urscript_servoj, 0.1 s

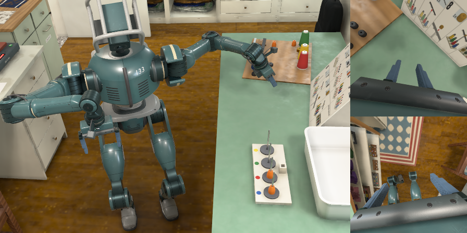R joints 110 41 -88 111 -70 98 -108, 392 -140 210, 0 0 -100, 0 -100 0, 110. L joints 100 137 -86 120 -120 95 70, 105 663 134, -3 49 -87, 100 4 0, 41. Torso joints 308. Base. Camera 1465 -52 1168, -76 14 -63, 23 97 -7
servoj([1.9236, 0.7091, -1.5438, 1.9375, -1.2256, 1.7105, -1.8850]) # right
rq_move(0) # right
servoj([1.7513, 2.3990, -1.5003, 2.0980, -2.0894, 1.6495, 1.2273]) # left
rq_move(161) # left
set_torso([0.308])
set_base([0.000, 0.000, 0.0000])

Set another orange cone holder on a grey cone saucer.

servoj([1.9223, 0.7096, -1.5447, 1.9386, -1.2272, 1.7092, -1.8849]) # right
servoj([1.7628, 2.5038, -1.4929, 2.0231, -2.1019, 1.5941, 1.1094]) # left
